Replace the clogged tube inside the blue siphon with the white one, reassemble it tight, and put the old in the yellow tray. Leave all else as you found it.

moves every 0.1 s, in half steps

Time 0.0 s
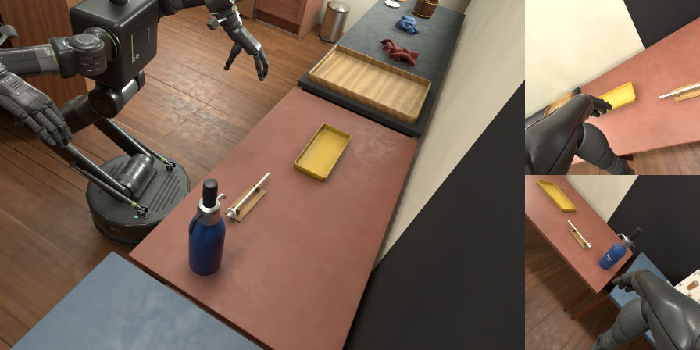C547 R398647406500600500597500476096t515488623i521606624m504606625r487607622l472604602e328646448 L510652504500600500403500524096t515512623i521394624m504394625r487393622l472396602e491622588

R501498503 L501500503
R501496503
R501490503e498494499 Le499498497
R501484503e499484497 L502502501
R501478503e496478498 Le498488499
R501474503e496474498 Le497486501
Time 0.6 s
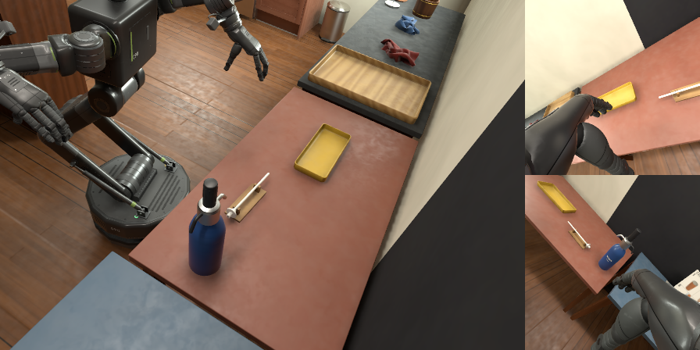C547 R398645406500600500597500476096t515488623i521606624m504606625r487607622l472604602e328643448 L510653504500600500403500524096t515512623i521394624m504394625r487393622l472396602e491621588

R502466501e495468497 Le497480501
R502462501e495464497 Le497480501
R502458501e495460497 Le497478501
R501456503e495458497 Le497480501
R503452504e496456495 Le497476501
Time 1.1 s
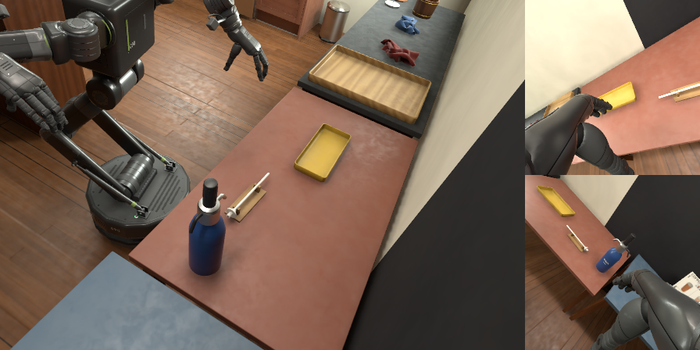C547 R398635406500600500597500476096t515488623i521606624m504606625r487607622l472604602e326633447 L510653504500600500403500524096t515512623i521394624m504394625r487393622l472396602e490616589

R504454502e495454497 Le497474501
R504454502e495454497 Le497476501
R504456502e496454500 L503500504e498476499
R504458502e496458498 Le498480499
R504460502e496460498 Le499480497
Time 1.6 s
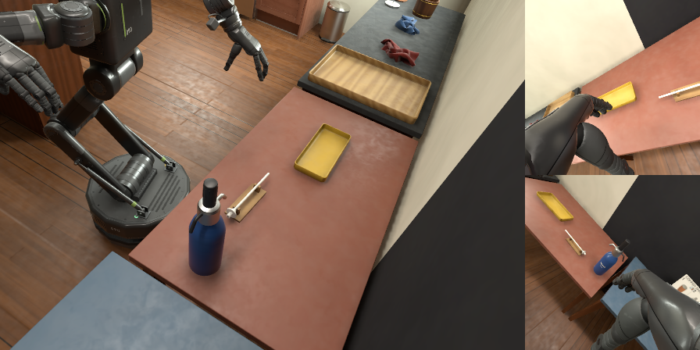C547 R398624406500600500597500476096t515488623i521606624m504606625r487607622l472604602e325622447 L510653504500600500403500524096t515512623i521394624m504394625r487393622l472396602e490610590

R504464502e496464498 L502498501e499480497
R504472502e497470501 L502498501e499484497
R502478501e497478501 Le499488497
R501482503e501486498
Re500490500
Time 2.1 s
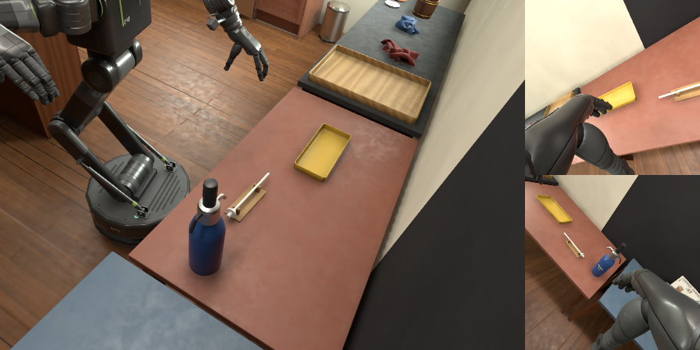C547 R398618406500600500597500476096t515488623i521606624m504606625r487607622l472604602e325614447 L510652504500600500403500524096t515512623i521394624m504394625r487393622l472396602e490606590

R503496504
hold
hold
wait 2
R506498501
R519500503502500501500
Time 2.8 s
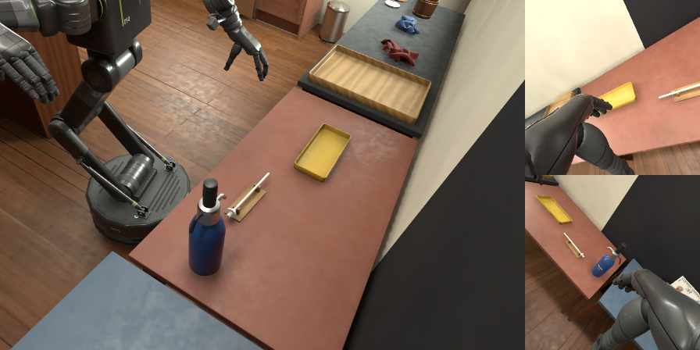C547 R398617406500600500597500476096t515488623i521606624m504606625r487607622l472604602e325614447 L510652504500600500403500524096t515512623i521394624m504394625r487393622l472396602e490606590

R535504507504502502500e520502479
R555508511505502503500e529502470
R573510516505502503500e541506460
R588514521507502504500e555508452
R602516529507504504500e566510447
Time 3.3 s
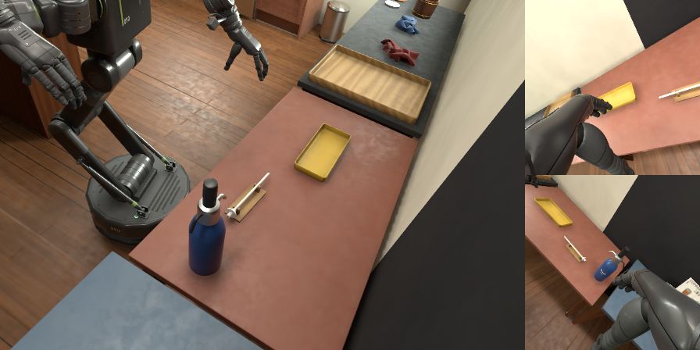C547 R412620409498600505597503474096t515488623i521606624m504606625r487607622l472604602e333615439 L510652504500600500403500524096t515512623i521394624m504394625r487393622l472396602e490606590

R615518540510506503500e575506447
R624520551508506502500e587510446
R630520566509504500500e598516447
R635520579510504498500e606516452
R633520592511504497500e611516461 L501498503
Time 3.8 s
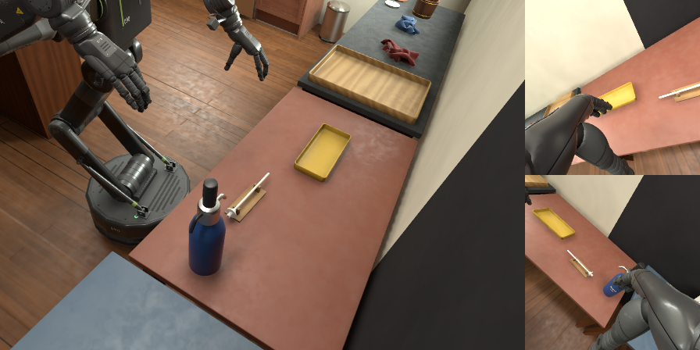C547 R440625420496599512595507471096t515488623i521606624m504606625r487607622l472604602e357617425 L510652504500600500403500524096t515512623i521394624m504394625r487393622l472396602e490606590

R626518604510504494500
R618514616512504490500
R607510624514504490500
R597508630517504489500
R583504631517502489500
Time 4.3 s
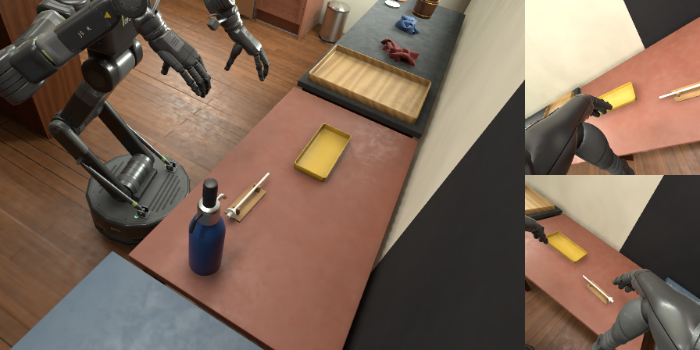C547 R471629448503597523595505468096t515488623i521606624m504606625r487607622l472604602e387623420 L510653504500600500403500524096t515512623i521394624m504394625r487393622l472396602e490606590

R567502630517502489500
R555498624517502489500
R543494613517500489500
R530492602516500490500
R521492585515500492500e559514522
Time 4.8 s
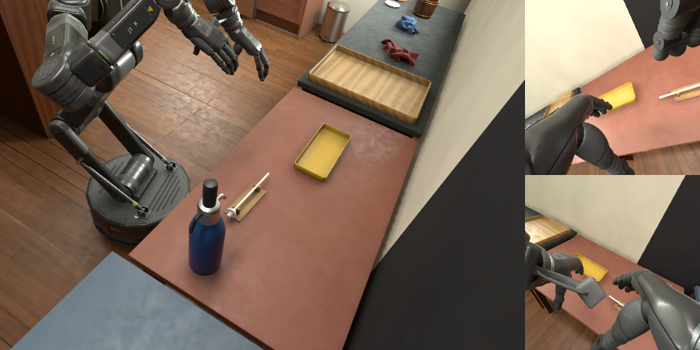C547 R488630481512592538595501468096t515488623i521606624m504606625r487607622l472604602e410626424 L510653504500600500403500524096t515512623i521394624m504394625r487393622l472396602e490606590

R514494568512500495500e545516517
R509496548509498496500e531512514
R502496526
R498496512
hold
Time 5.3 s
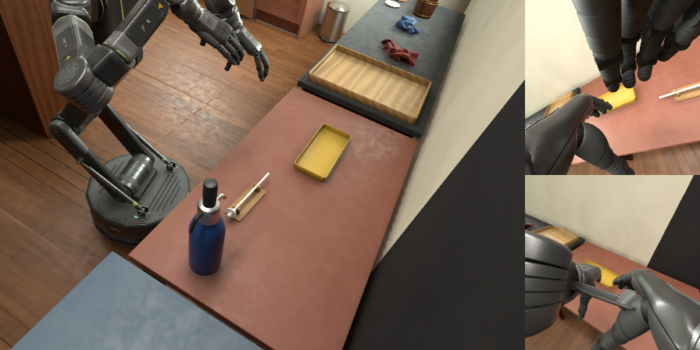C547 R491629492515588544595500468096t515488623i521606624m504606625r487607622l472604602e417628426 L510653504500600500403500524096t515512623i521394624m504394625r487393622l472396602e490606590

hold
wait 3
R498496504
R497496505
hold
hold
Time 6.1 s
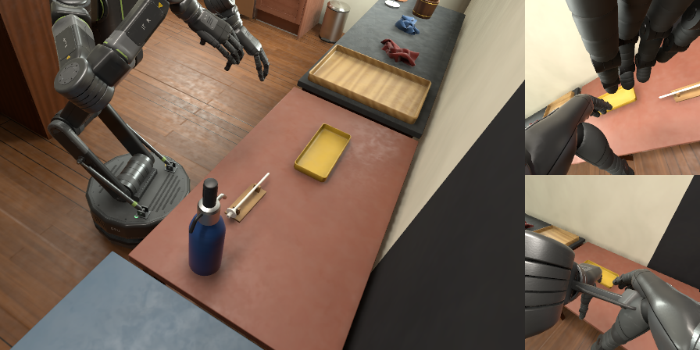C547 R491629492515588544595500469096t515488623i521606624m504606625r487607622l472604602e418628427 L510653504500600500403500524096t515512623i521394624m504394625r487393622l472396602e490606590

L498498504497500501500
R498498504493496501500t500506501i500494501m500494500r500494500l500496502 L501506512490504506500
R500500504485490503500t500511501i500489501m500488500r500488500l500491504 L505516521479510514500
R503504508477482506500t500512501i500488501m500488500r500488500 L509528530468514522500
R502508510477476506500t500511500i500490500m500488500r500489500 L513534536461518527500
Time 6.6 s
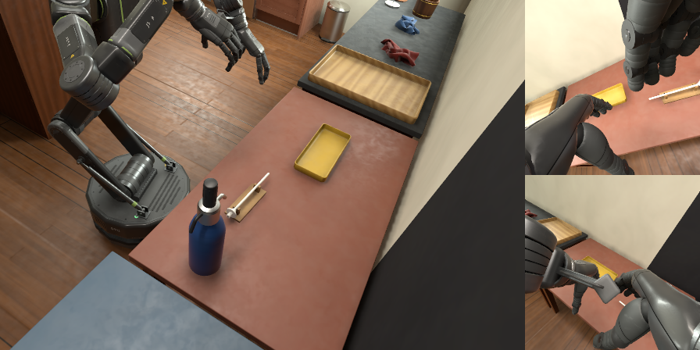C547 R490629492510592537597500475082t515498624i521595626m504596625r488596622l472596606e421627428 L511656506491599488405495530096t515512623i521394624m504394625r487393622l472396602e493612600

R500510504496474503500t500511501i500495501m500498500r500494500l501495502 L512538538456520529500
R498510499517476498500t500501500i500500499m500499500r500499500l501495503 L512540538455520531500e499580606
R497510494524482497500t500504500i500499500m500499500r500499500 L508540536455520531500
R496506495520488497500t501518499i500491500m500493500l500498501 L509540534455520531500
R498500499512494499500t500500499i500498500m500498500r500498500 L513542536455520531500
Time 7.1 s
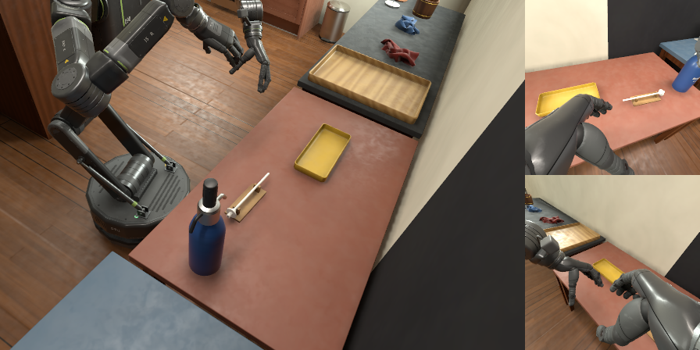C547 R490632492503589546600500493056t516515625i521585626m504588625r488590622l473591609e416632426 L513667514459579455416486552096t515512623i521394624m504394625r487393622l472396602e492632624

Rt500495500m500499500 L516544538455520531500
L515544537452520531500
L513546536452520531500
L512544533455520531500
L510544532456520529500
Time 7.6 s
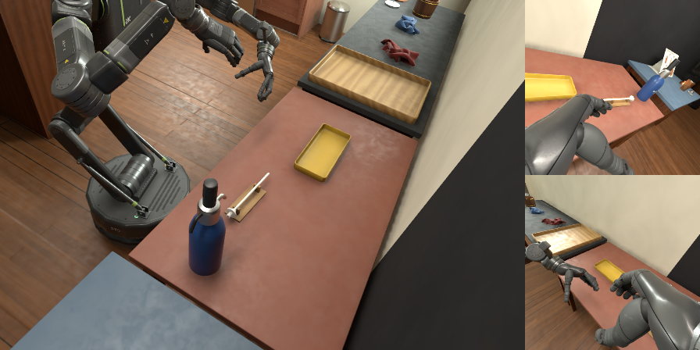C547 R491632492503588547600500494067t515506625i521588625m504588625r488589622l473591609e415632426 L516676522434546440429488569096t515512623i521394624m504394625r487393622l472396602e484656631

L508542529456520529500
L508542527457518527500
L505532521464516522500
L502522517474512516500
L500510509486506509500
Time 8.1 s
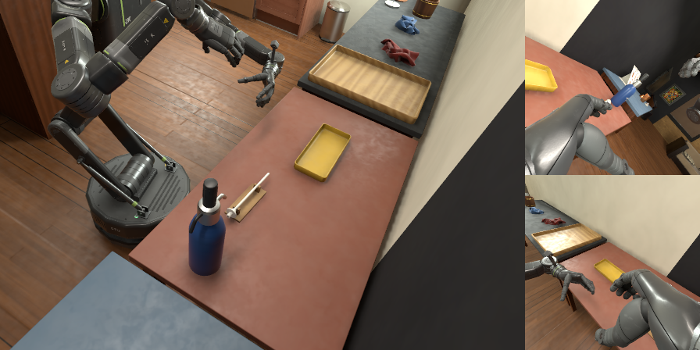C547 R491632492503588547600500494067t515506625i521588625m504588625r488589622l473591609e415632426 L518684528419509442441500581096t515512623i521394624m504394625r487393622l472396602e478670618

hold
hold
hold
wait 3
L498496504
hold
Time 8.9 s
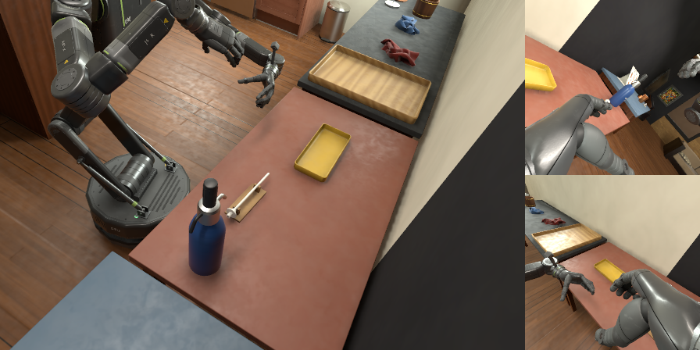C547 R491632492503588547600500494067t515506625i521588625m504588625r488589622l473591609e415632426 L517684528419509442441500581096t515512623i521394624m504394625r487393622l472396602e478670617

hold
hold
B501498499
B505492497
B511484493
B517475489
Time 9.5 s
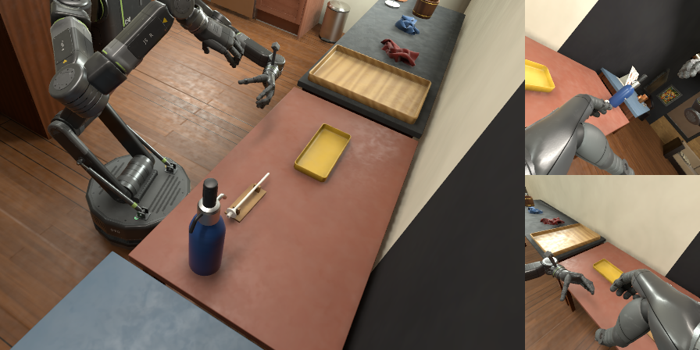C547 R491631489503588546600500493067t515506625i521588625m504588625r488589622l473591609e415632422 L518684525419508442442500582096t515512623i521394624m504394625r487393622l472396602e480670613

B522467485
B527459482
B531453479
B534448477
B537444475
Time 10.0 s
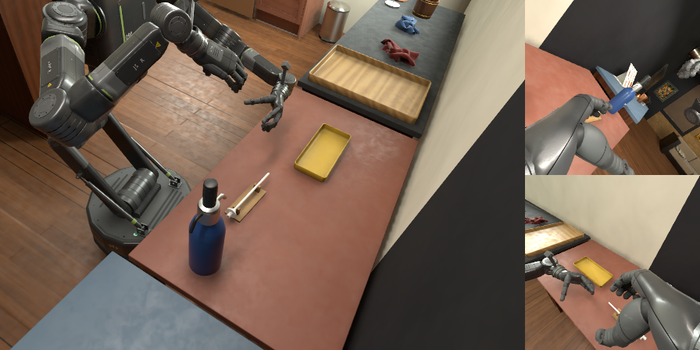C547 R495632457506588547599500486067t515506625i521588625m504588625r488589622l473591609e414632397 L524684491415508448448500585096t515512623i521394624m504394625r487393622l472396602e492670583

B538442474
B539440473
B539440473
R496498501 B538442474
B536445476
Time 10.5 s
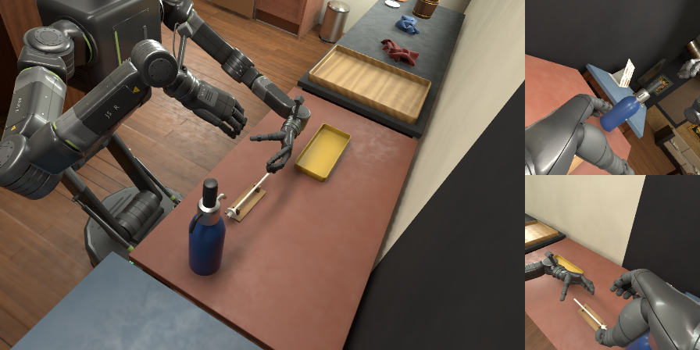C547 R496632417510588546597500478067t515506625i521588625m504588625r488589622l473591609e410632361 L528684448411509456455500589096t515512623i521394624m504394625r487393622l472396602e505670539

B534449477
B530454480
B525461483
B521468486
B516476489
